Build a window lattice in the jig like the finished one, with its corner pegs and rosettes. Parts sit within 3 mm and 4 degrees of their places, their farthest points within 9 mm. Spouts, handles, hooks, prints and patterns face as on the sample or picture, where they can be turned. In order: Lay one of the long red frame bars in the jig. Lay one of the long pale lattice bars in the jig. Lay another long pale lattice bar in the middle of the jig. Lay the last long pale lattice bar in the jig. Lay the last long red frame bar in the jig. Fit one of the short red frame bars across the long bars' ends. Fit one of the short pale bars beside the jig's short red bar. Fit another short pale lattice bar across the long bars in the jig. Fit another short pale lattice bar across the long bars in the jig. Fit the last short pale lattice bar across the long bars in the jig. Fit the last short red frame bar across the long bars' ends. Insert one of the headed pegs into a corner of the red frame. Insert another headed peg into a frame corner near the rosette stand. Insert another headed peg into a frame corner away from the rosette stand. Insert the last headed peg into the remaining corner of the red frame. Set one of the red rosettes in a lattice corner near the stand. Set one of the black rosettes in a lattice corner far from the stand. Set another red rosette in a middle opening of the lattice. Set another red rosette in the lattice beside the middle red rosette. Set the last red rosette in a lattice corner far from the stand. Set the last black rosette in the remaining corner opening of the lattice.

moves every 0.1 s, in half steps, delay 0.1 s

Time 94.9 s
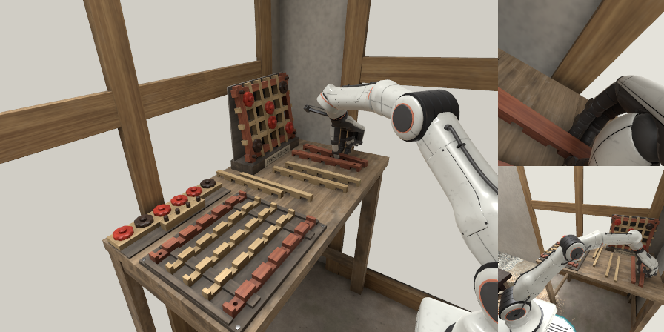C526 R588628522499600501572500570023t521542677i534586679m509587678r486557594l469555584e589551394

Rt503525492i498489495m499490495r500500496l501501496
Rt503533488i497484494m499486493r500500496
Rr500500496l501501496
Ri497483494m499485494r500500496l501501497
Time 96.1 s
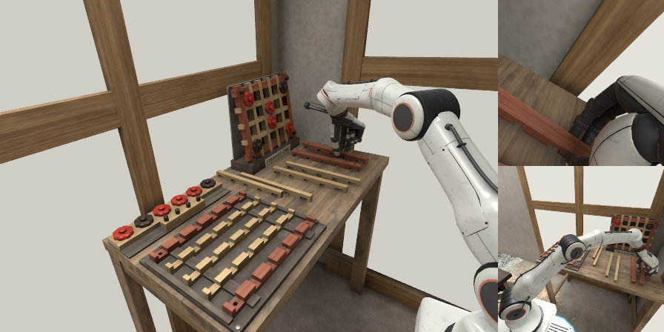C526 R588622521499600501572500569020t521545676i533586678m508586677r486558581l469559573e589549392

R465454451
R448476426501498498500
R441490415r499502499
R437496412500498500500
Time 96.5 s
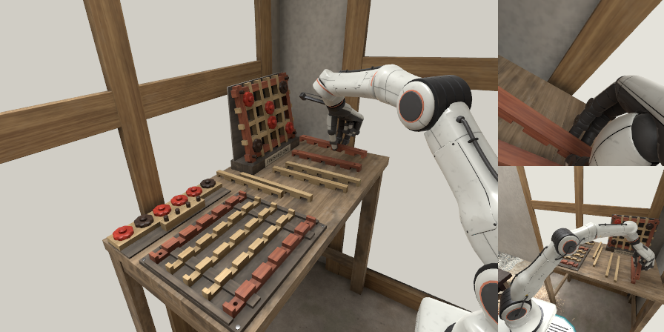C526 R577614508500600502571498570020t521545676i533586678m508586677r486560580l469560572e586537381

R439498413498498499500
R439498413498498499500
R437498412
R438498411498498499500
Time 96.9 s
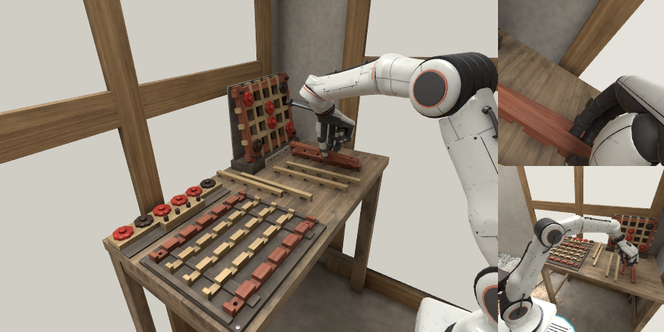C526 R565614492500600503570498571020t521545676i533586678m508586677r485561579l469560572e584528367

R437498410498498499500
R437498412497498501500
R437498412497498501500
R437498412498498499500
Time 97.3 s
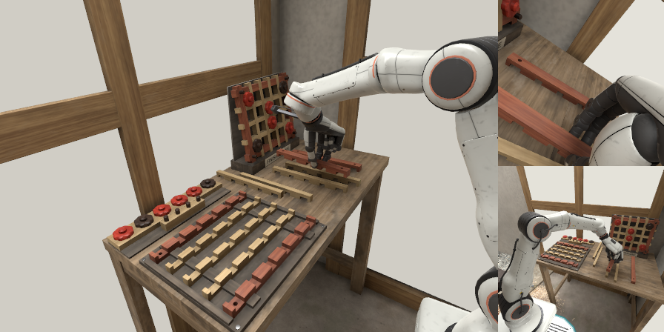C526 R550614473501600503569497572020t521545676i533586678m508586677r485561579l469560572e582523356

R436498414
R438500415499498502500
R439500413499496502500
R437498412
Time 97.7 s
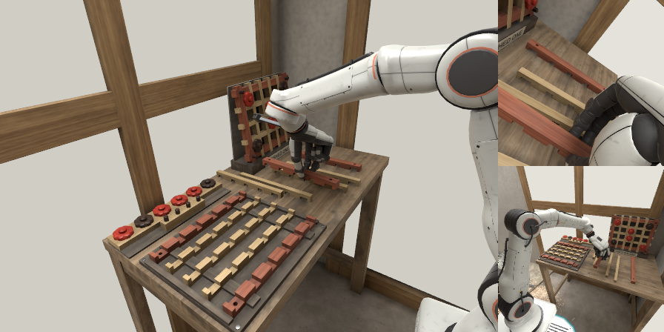C526 R536614454501600504568496573020t521545676i533586678m508586677r485561579l469560572e581520347

R436498414498498499500
R436500414
R436500414497498501500
R438498415
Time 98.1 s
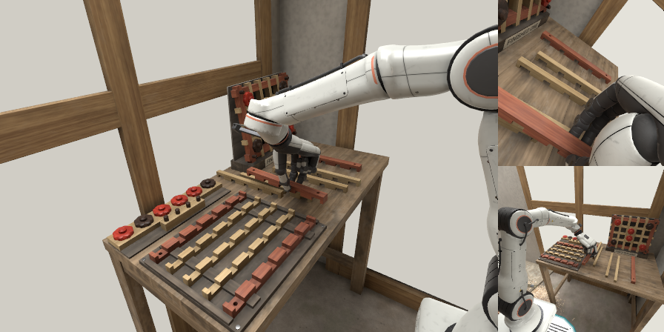C526 R522614435502600505567495574020t521545676i533586678m508586677r485561579l469560572e579519342

R437498412497498501500
R436498414498498499500
R436500414498496499500
R436500414
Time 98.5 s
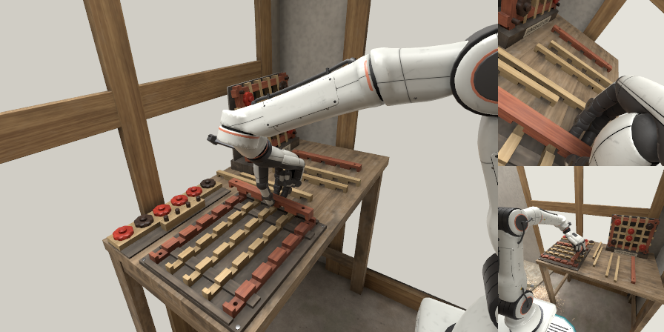C526 R506614414503600505565494576020t521545676i533586678m508586677r485561579l469560572e574520338

R436500414499498502500
R436498414499498502500
R438498415497498501500
R436500414497498501500
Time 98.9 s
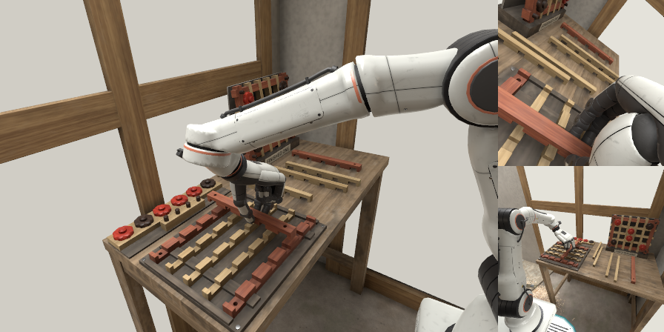C526 R492614396503600506564493576020t521545676i533586678m508586677r485561579l469560572e567522334

R436500411
R436500414500496500500
R438500415t502530489
R438500415497498501500
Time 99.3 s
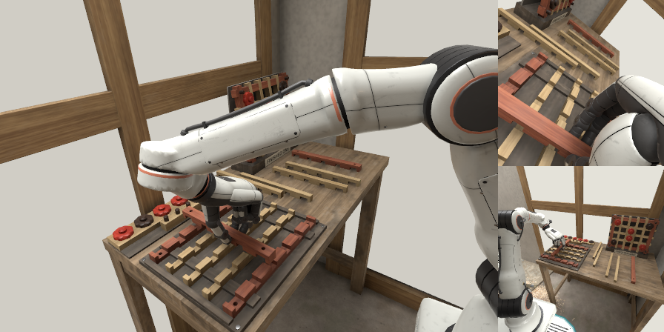C526 R478614377504600507563492577020t521545676i533586678m508586677r485561579l469560572e558527329

R442500420497498501500
R450502430
R465514454499498502500
R480524475
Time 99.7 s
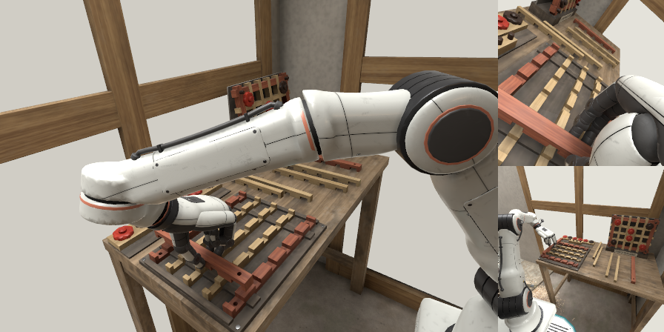C526 R466615362504600507562492578020t520545676i533586678m508586677r485561579l469560572e549533325

R494518491
hold
hold
hold
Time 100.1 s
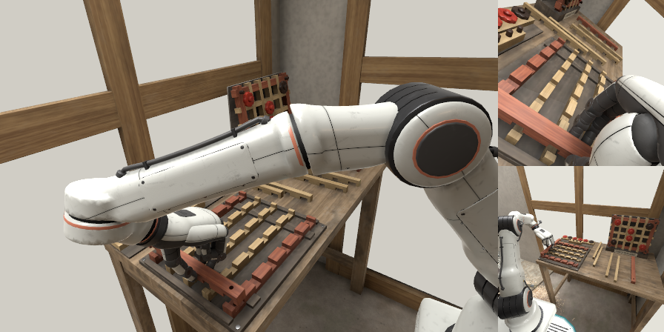C526 R465618361504600507562492578020t520545676i533586678m508586677r485561579l469560572e548533325

hold
hold
R503498502
hold
R503498502
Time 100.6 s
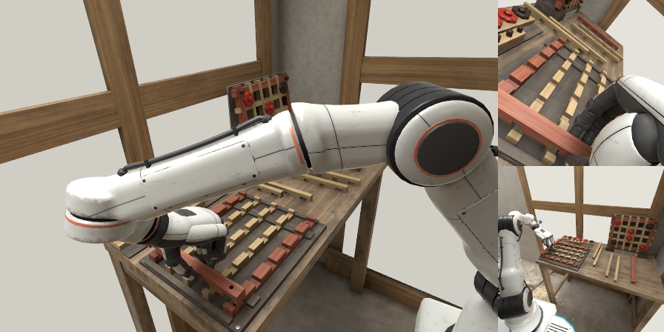C526 R465618361504600506562493578020t520545676i533586678m508586677r485561579l469560572e548533325

hold
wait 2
R507500497503500499500
R511502498
R508502498503500499500
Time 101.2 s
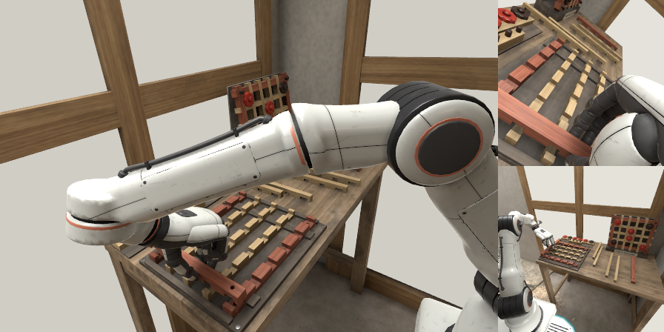C526 R466618361504600508562491578020t520545676i533586678m508586677r485561579l469560572e548533324

R504502500
R503502499
R503502502
R502502501
